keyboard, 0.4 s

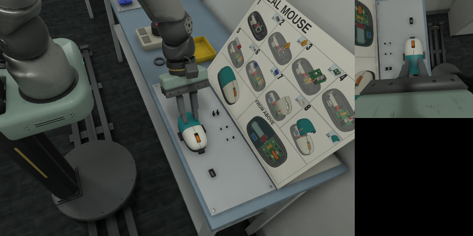R 36 505 381, 17 89 -43, -93 0 -36, 21. Camera 558, 1 80 59, 100 -1 0

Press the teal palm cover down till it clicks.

> f10 x1
